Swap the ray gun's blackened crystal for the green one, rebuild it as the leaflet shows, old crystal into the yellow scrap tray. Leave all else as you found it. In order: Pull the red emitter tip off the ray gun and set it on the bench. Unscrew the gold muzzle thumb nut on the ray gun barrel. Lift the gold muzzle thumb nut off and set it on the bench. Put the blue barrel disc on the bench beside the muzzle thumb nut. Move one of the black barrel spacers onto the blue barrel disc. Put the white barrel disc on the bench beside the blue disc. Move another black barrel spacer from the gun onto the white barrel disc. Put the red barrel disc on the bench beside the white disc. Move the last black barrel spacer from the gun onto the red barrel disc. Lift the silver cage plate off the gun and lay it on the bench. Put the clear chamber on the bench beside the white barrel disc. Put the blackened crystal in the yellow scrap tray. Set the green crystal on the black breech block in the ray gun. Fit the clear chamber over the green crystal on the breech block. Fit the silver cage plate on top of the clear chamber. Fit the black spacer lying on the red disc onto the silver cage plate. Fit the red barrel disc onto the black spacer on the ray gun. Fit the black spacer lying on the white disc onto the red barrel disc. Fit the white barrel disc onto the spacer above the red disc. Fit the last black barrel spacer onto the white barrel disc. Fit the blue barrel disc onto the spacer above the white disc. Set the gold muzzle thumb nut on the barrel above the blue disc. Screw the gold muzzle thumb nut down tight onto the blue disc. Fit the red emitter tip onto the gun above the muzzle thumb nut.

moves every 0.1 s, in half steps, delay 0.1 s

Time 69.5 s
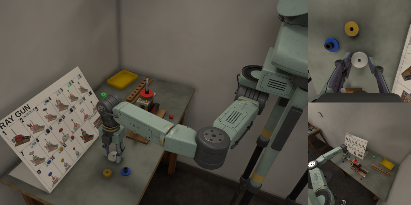C537 R467693416500600500407500537046e545630372

R500506500500500500512
R500504500
hold
hold
hold
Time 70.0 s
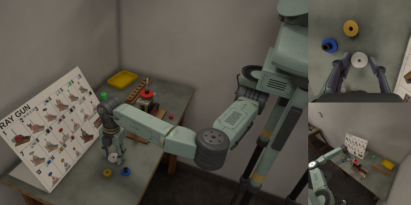C537 R467695416500600500407500537058e545630372

hold
R500482500
R500460500
R500430500500500500497
R500406500500500500496
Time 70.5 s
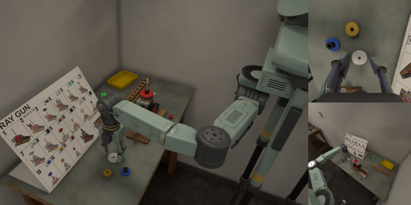C537 R467687416500600500407500537058e546626372

R502392504
R507392511500500500497
R514396523
R521398534500500498496
R530402545
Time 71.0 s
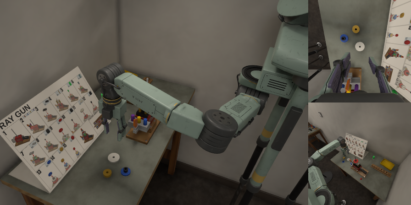C537 R470658421500600500407500537048e546612375

R535412551500500500496
R535414555
R538412559502500498496
R538414559
R538418559500500498496
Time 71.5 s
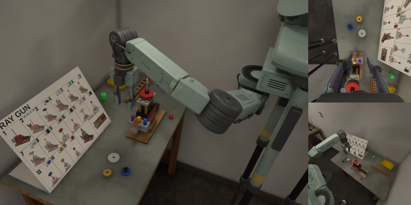C537 R479636434500600500407500537040e546601379

R545428568500500500500e489468529
R550444580500500500496e486476527
R552470584e478490526
R556490587e476494526
R547512572
